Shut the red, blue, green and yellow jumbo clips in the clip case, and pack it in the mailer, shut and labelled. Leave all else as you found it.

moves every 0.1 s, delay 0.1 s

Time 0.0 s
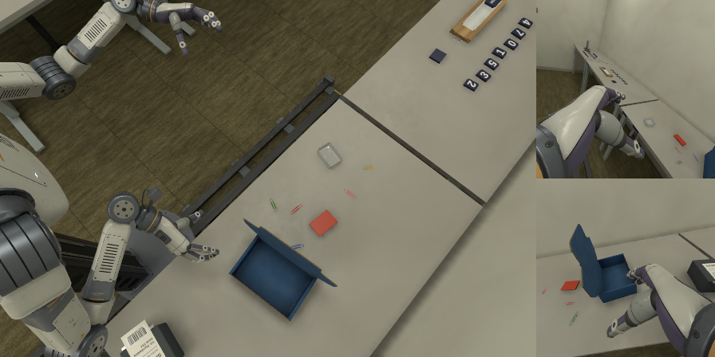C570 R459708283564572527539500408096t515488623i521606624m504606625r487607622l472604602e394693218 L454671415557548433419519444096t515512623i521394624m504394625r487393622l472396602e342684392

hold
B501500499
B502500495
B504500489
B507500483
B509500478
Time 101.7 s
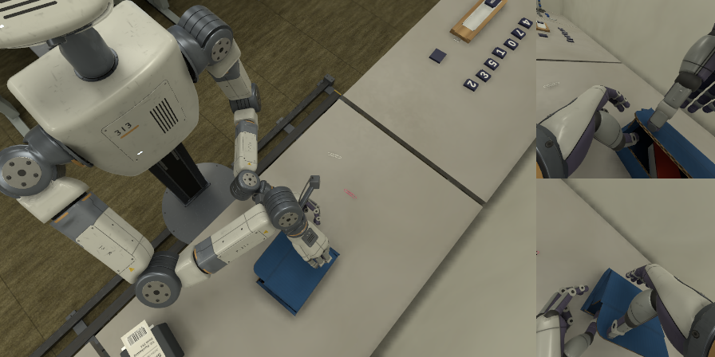C570 R528710279492599507577511437096t515487623i521606624m504606625r487607622l473601604e442681253 L529727293543556429412508453054t515488624i524419625m506419625r490459562l479461556e481717396

R500502501 L512499526503512493500r500500502e527481544
R500503501t500502500 L520500525504515491500r500500501l500500502e534475545
R499504501t500502501 L522502517505516491500r500500501e535473538
R497507502 L521502506505517491500
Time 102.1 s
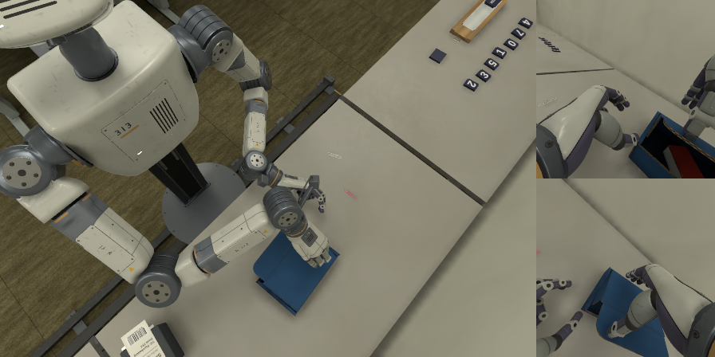C570 R528711279491599507577511438096t515487623i521606624m504606625r487607622l473601604e441682253 L534727304535556424406521473055t515488624i524418625m506418625r490460566l478461559e493708416

R496510503 L519503495505517490500
R495512504 L518503490505517490500
R495513504 L517503486505517490500
R495514504 L517503484505516491500
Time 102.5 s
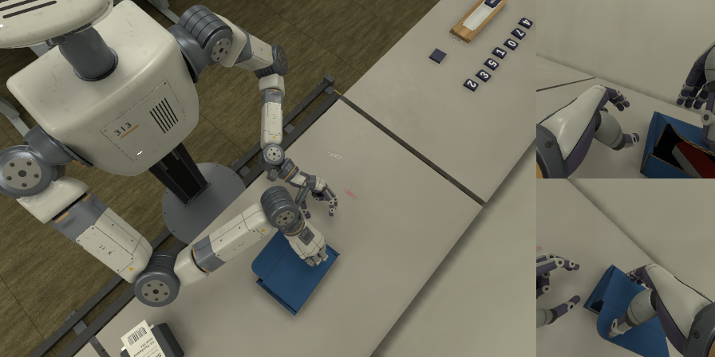C570 R526715280492599507577511437096t515488623i521606624m504606625r487607622l473601604e440683253 L540728301525557422406533494055t515488624i524418625m506418625r490460566l478461560e502702420

R495514503 L516504483505516491500
R495514503t501501500 L517504482505516491500e524488493
R496515503 L517504482505517490500e523488492
R497515503 L517503483504517490500e521489491
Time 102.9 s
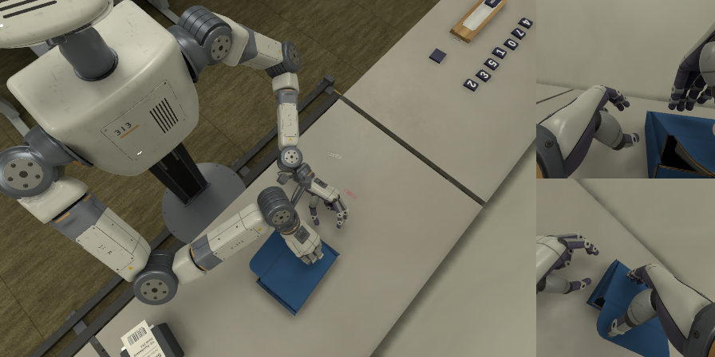C570 R524720282492599507577511438096t516488623i521606624m504606625r487607622l473601604e438686254 L547729294515560421412545518055t515488624i524418625m506418625r490460566l478461560e511697418

R497515503499500499500 L517503483505517491500e517492489
R497514503498500498500 L517503483505516491500e515494487
R497514503497500497500 L516503482505516491500
R497514502497500497500e494505499 L515504482505517491500
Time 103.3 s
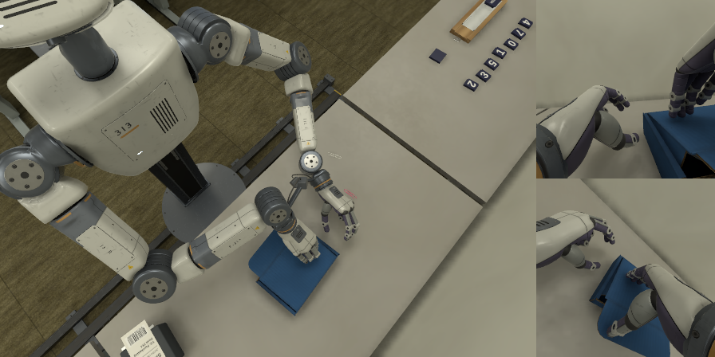C570 R523726283493600505578509437096t515488623i521606624m504606625r487607622l473602604e436689255 L554731287505564423426554541055t515488624i524418625m506418625r490460566l478461560e519694413

R498515502497500496500e493505499 L513505482505517491500
R498514502496500494500t500501500 L511505483504516490500
R497511502495500494500t500501500 L506506485505516490500
R497507502495500494500t501502500m500500501 L503507489505516491500
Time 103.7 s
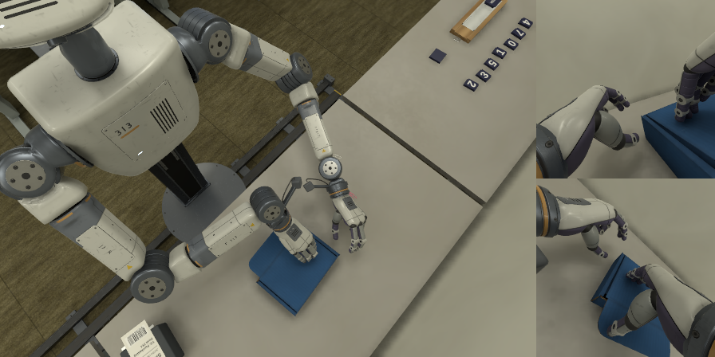C570 R522731283500600500578500437096t515489623i521606624m504607625r487607622l473602604e433691255 L558733280496569428446559560055t515488624i524418625m506418625r490460566l478461560e519697405

R498504502t501503500 L502504490505517491500
L500506490505517491500e501505478
Rt500501500 L500505490505516491500
Rt500501501 L498506490505516491500
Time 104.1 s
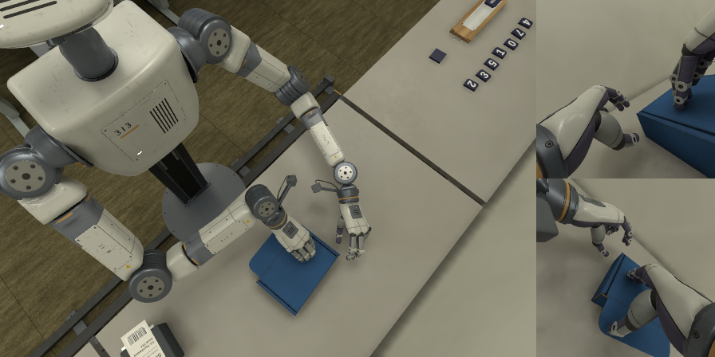C570 R522733284504600497578495437096t515491623i521606624m504607625r487607622l473602603e431693255 L559736277489575435469560574055t515488624i524418625m506418625r490460566l478461560e518701397

Rt500502501 L498505490504517490500
L498506490505517490500
Rt501501500l499502499 L497507490505517491500
Rm501499500 L497507490505516491500
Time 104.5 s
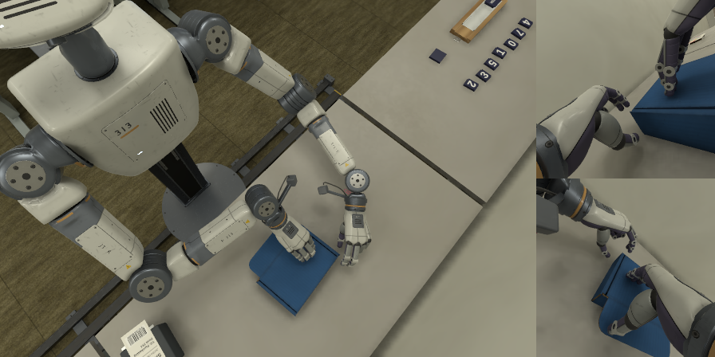C570 R522732284504600497578495437096t515492623i521606624m504607626r487607622l473602603e431693255 L558738273486581443496557582055t515488624i524418625m506418625r490460566l478461560e522699388

L497507490505517490500
L497506490505516490500
Rm500499499 L498505492504513493500
L498504494503510495500
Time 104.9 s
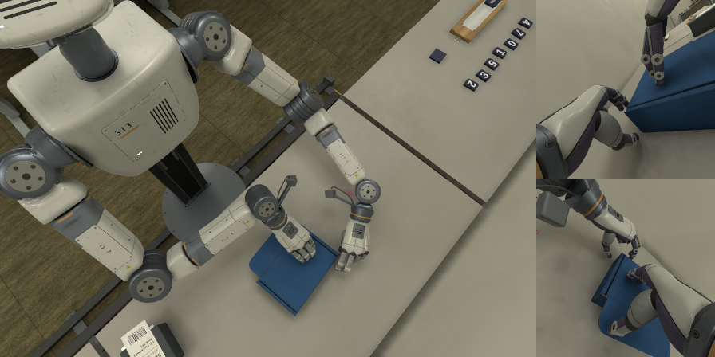C570 R522733284504600497578495437096t516491623i521606624m504606625r487607622l472604602e431693255 L556741269485587453524549584055t515488624i524418625m506418625r490460566l478461560e527695375

L499502497
Rm500501500
Rm500501501
hold
Rt500501500
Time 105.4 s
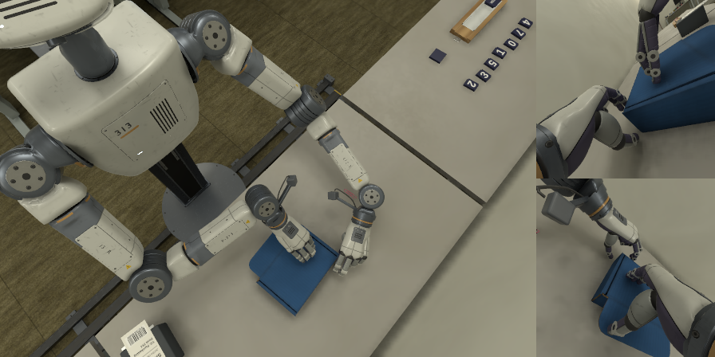C570 R522733284504600497578495437096t516491623i521606624m504607625r487607622l472604602e431693255 L556742268485588455529547583055t515488624i524418625m506418625r490460566l478461560e528694373

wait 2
R500502500498500497500 L499500501
R500504500495500494500t500502501m499500500 L497500502
R501507499492501491500 L496500503
R503509497490501489500t501503501 L496501504
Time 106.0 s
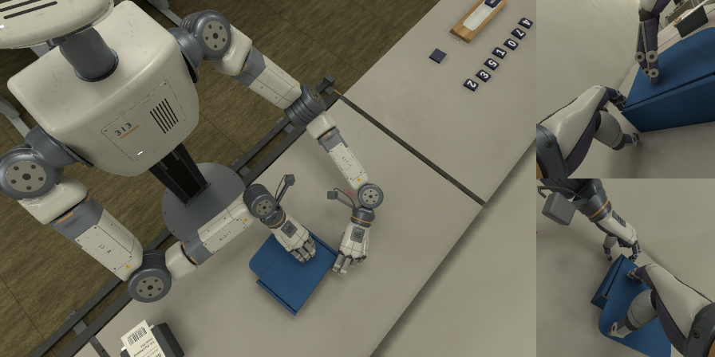C570 R522733284509599493577489438096t515489622i521606624m504607626r487607622l472604602e430694255 L555742269485588455529547583055t515488624i524418625m506418625r490460566l478461560e527694374

R505510495489500488500t501503501 L497501503500501500500
R506510493490500488500t501504501m501500500
R506507493491500489500e496502500
R504504495491500490500
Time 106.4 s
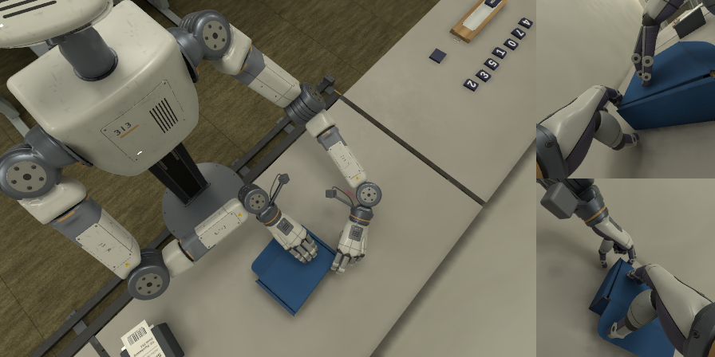C570 R524735282524595481574469440096t515486622i521606624m504607625r487607622l472604602e427696256 L554742270485588455529548583056t515488624i523417625m506418625r490460566l478461560e527694375

R499503499492500491500
R494505504495501493500
R491508506496501496500t500505501 Li502502501
R490510507497500497500
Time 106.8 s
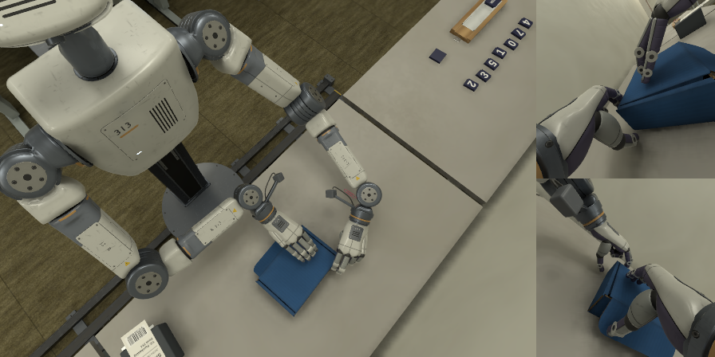C570 R523736283533590474570457443096t516490623i521606624m504607625r487607622l472604602e426697256 L554741270484588455529548583056t515488624i523417625m506418625r490460566l478461560e527694375

R490508507497500497500 Li502503500
R488504508 Li501504500
R488499509
R489495509499500499500e497501500
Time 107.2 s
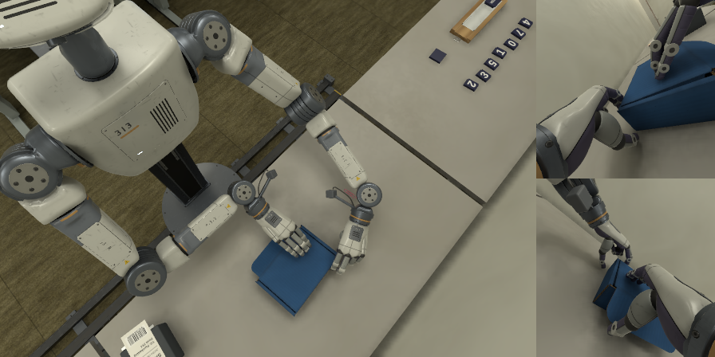C570 R519738286536589471569454444096t516491623i521606624m504607625r487607622l472604602e423700258 L554742270484588455529547583055t515488624i524419626m506418625r490460566l478461560e527694375

R491495508t499499500e499500499
R494494505t499497500 Li500499500
R497496502
Rt500498500 Li499498500
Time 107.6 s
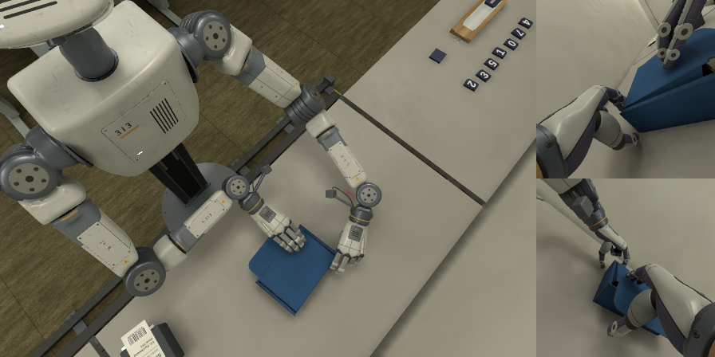C570 R516735289536588470568453444096t515489623i521606624m504607625r487607622l472604602e422700258 L554742270484588455529547583055t515488624i524420626m506418625r490460566l478461560e527694375

hold
hold
hold
hold
R500499500
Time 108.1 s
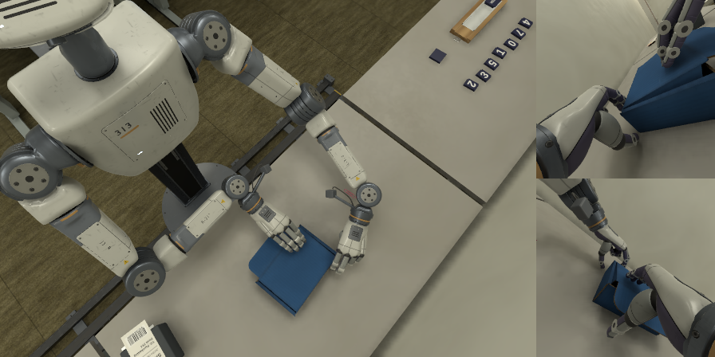C570 R516735289536588470568453444096t515488623i521606624m504607625r487607622l472604602e422700258 L554742270484588455529547583055t515488624i523418626m506418625r490460566l478461560e527694375

R499494500
R500489498500499500500
R503489496
R506493494
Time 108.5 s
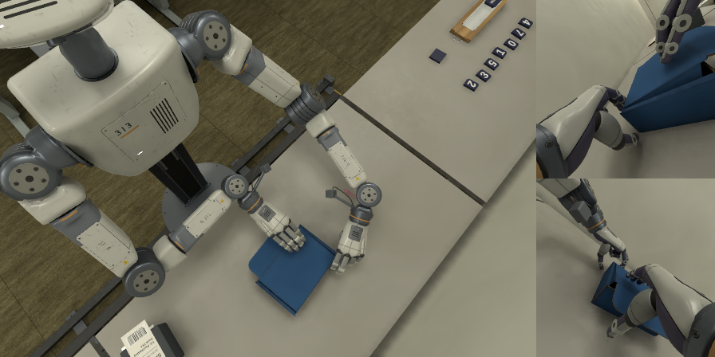C570 R516733289536588471569453444096t515488623i521606624m504607625r487607622l472604602e422700257 L554742270484588455529547583055t515488624i523418626m506418625r490460566l478461560e527694375

R508498493
R509500492
R510501492
R511502491e505495497
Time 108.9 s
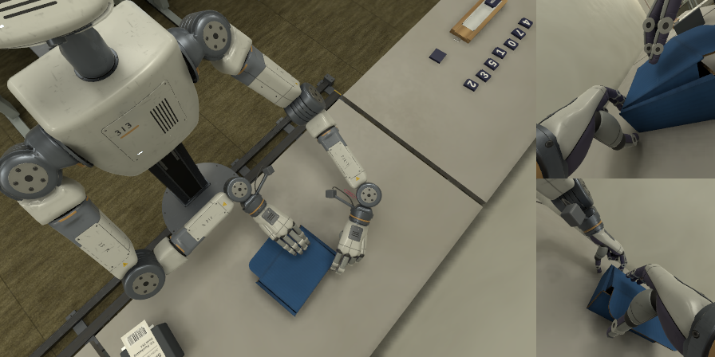C570 R519731286536588471569453445096t515486622i521606624m504607625r487607622l472604602e423699256 L554742270484588455529547583056t515488624i523418626m506418625r490460566l478461560e527694375

R511502490e506494496
R512502490t500506502 Li502502499
R511502490500500500500t500508503
R512501490501500501500t500510504
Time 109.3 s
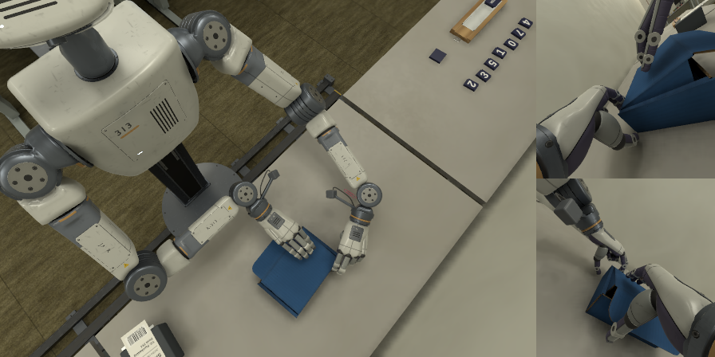C570 R522732283536589471569454445096t515481621i521606624m504607625r487607622l472604602e425697255 L555742269485588455529547583056t515488624i522417625m506418625r490460566l478461560e527694375

R511498490502500502500t500511504 Li503503500
R510494490502500503500t501512504 Li504503500
R508491492502500503500t501511503
R507489493
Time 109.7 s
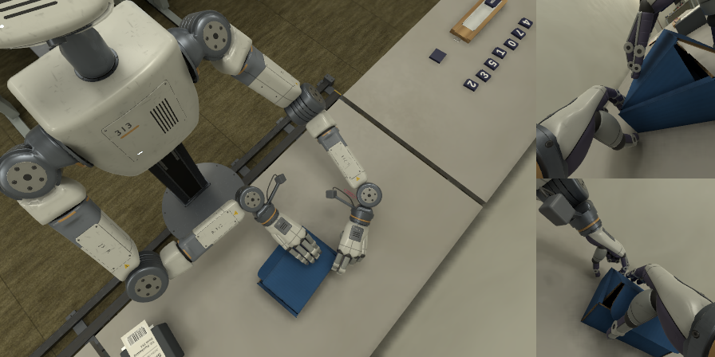C570 R526732280534590473571457444096t515486623i521606624m504607625r487607622l472604602e427695254 L554742269485588455529547583055t515488624i523418625m506418625r490460566l478461560e527694375

R508489493501500501500t500506502
R508491493 Li501501501
R507493493t500505502
R506495494
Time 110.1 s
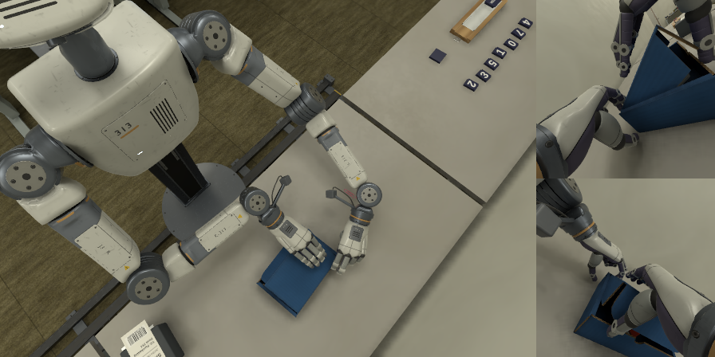C570 R529727278531592475572460443096t515487623i521606624m504607625r487607622l472604602e429693253 L554742269485588455529547583056t515488624i524418625m506418625r490460566l478461560e527694375

Li501502500
hold
Rt500511503
hold
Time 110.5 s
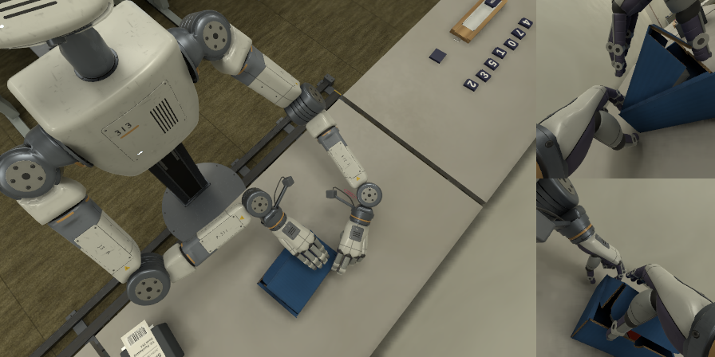C570 R530726277531592475572460443096t515486622i521606624m504607625r487607622l472604602e429693253 L554742269484588455528547583056t515488624i524418626m506418625r490460566l478461560e527694375

Rt500508502
hold
Rt500507502i500497501m500496500r500496500l500498501
R498497501t500503501i500488501m500488500r500488500l501491505
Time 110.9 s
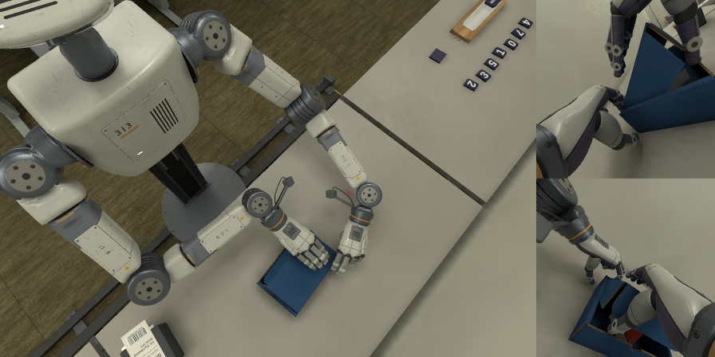C570 R530726276532591475572460443096t515492624i521606624m504607625r487607622l472604602e429693253 L554742269484588455529548583055t515488624i524418626m506418625r490460566l478461560e527694375

R495492502t500501500m500488500r500488500l501492504e500497496
R491487504499500499500t500499500i500488500m500488500r500489500l500494503e499497495 Li500502499
R489484505i500488500m500488500r500488500l500492503e497497495
R486483508499500499500i500488500m500488500r500488500l500491503e497499497
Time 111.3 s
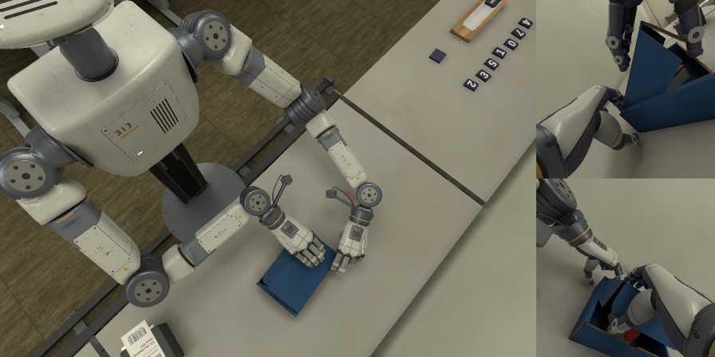C570 R528723278533591474572459444085t515490624i521591625m504591625r488592622l472595607e429692252 L554742269484588455529548583055t515488624i524419625m506418625r490460566l478461560e527694375

R485482510t500505501i500501500m500502500r500496500l500494502e497499497
R483484512499500499500t500510502i500504500m500505500r500501500e497501499 Li501500500
R482483513i500503500e498501500
R486483511502500502500t499508501i500498500m500499500r500499500l500498500e502499500 Li500500501
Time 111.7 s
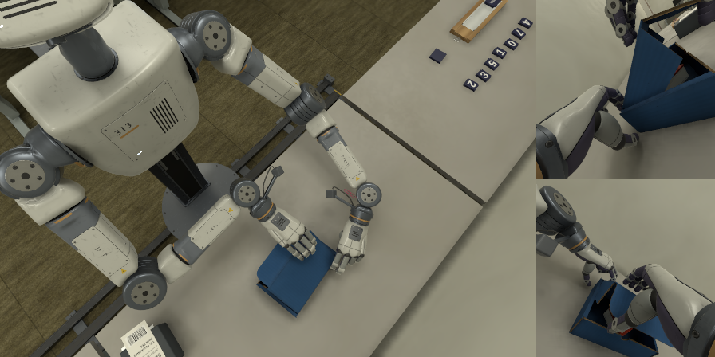C570 R523716281534590474571457444078t516495625i521587626m504589626r488585622l472588610e428692251 L554742270484588455529548583055t515488624i524419625m506418625r490460566l478461560e527694375

R493480506505500506500t500506501i500497500m500498500 Li500500501
R503483498508500510500t500497499i500498500r500498500
R511488492510500513500t500505499i500495500m500495500r500497500l500497499
R513495489509500512500r500497500 Li499500500
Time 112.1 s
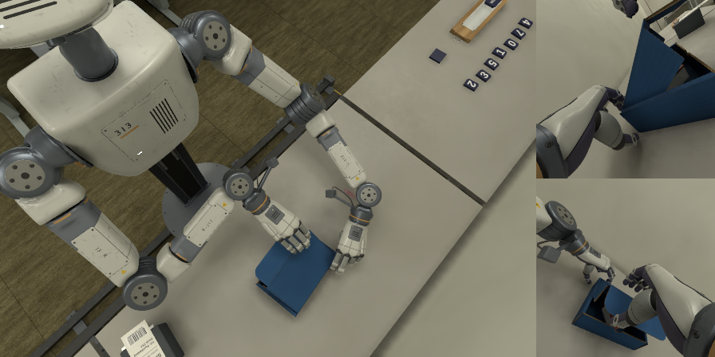C570 R520709283525595481574468441070t515501626i521585626m504588626r488584622l472585610e431689251 L554742270484588455529547583055t515488624i524419626m506418625r490460566l478461560e527694375

R512500491508500510500t500507499m500495500
R507501495t500508499m500496500
R503500498502500502500t500501500i500498500m500498500
R500500499t500501500i500499500m500498500
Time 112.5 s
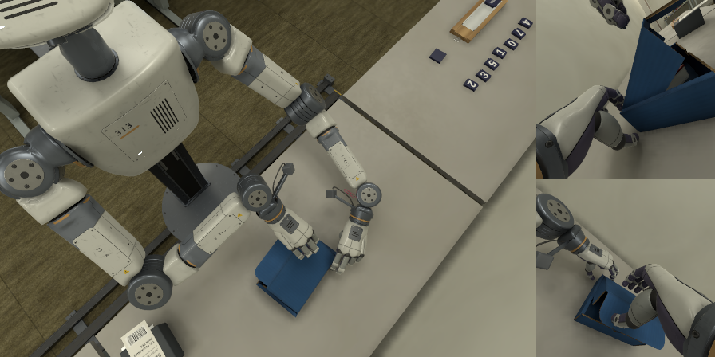C570 R523708281514598489577483439057t515509625i521581626m504582626r488581622l472583609e434688251 L554742270484588455529547583055t515488624i523418626m506418625r490460566l478461560e527694375

Rt500503500i500498500
Rt500502500i500501500
R499501501499500499500t500504500i500499500m500499500 L499500500500499500500
R498501502496500496500t500501500i500501500m499500500 L498500501500497500500
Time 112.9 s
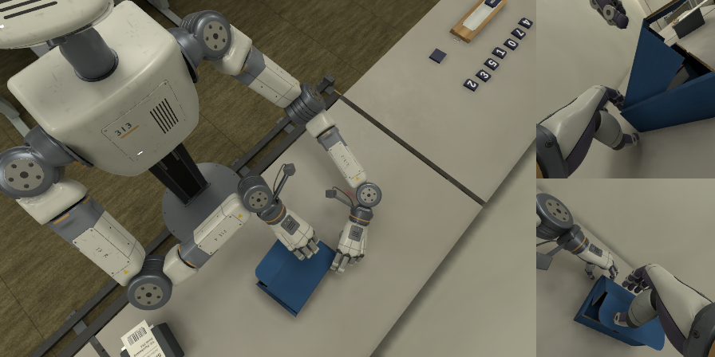C570 R523708281514599489577483439053t515512625i521579626m504580626r488581622l472583609e434688251 L554742270484588455529547583055t515488624i523418626m506418625r490460566l478461560e527694376

R497501503493500492500 L497500502500497500500
R496501504491499488500e490503496 L498499501500498500500
R495503505490499487500e489504496
R495505504491499489500
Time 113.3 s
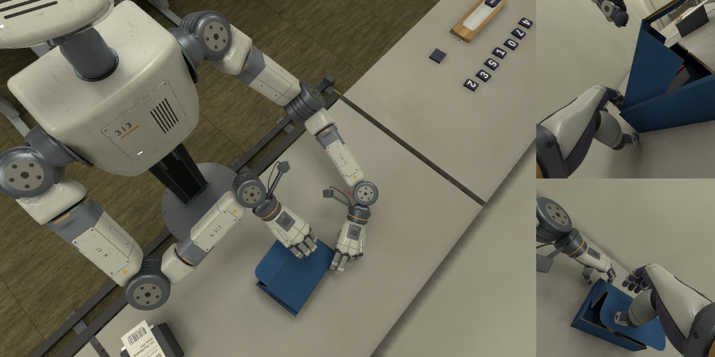C570 R523709281523596482575470441052t515513625i521580626m504580626r488581622l472583609e432689251 L553742270486588455527547584055t515488624i523418626m506418625r490460566l478461560e527695378

R496508503494499492500
R498510502496499495500
R498511502497500497500
R499510501498500497500
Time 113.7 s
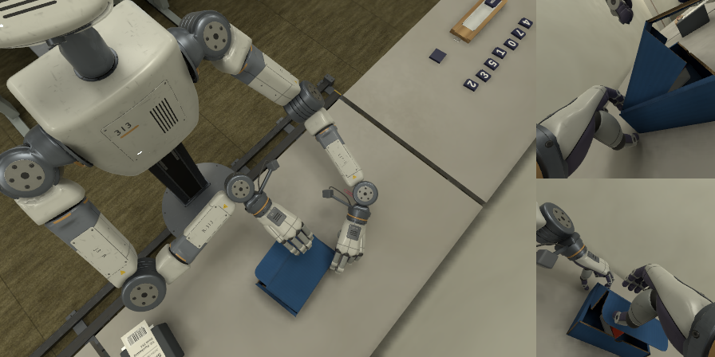C570 R521712283536589473571455446052t515513625i521580626m503580626r488581622l472583609e428691250 L553742270486588455526547584055t515488624i523418626m506418625r490460566l478461560e527695378

R500507500499500498500
R500504499t500501500
hold
hold
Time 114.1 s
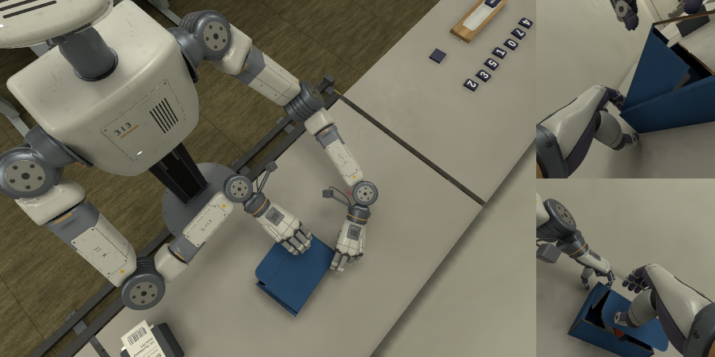C570 R521714283538588472570453447052t515513625i521580626m503580626r488581622l472583609e427692251 L553742270486588455526547584055t515488624i523418626m506418625r490460566l478461560e527695378

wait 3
L501501500
hold
Rt499501500
hold
hold
R502503499499500499500
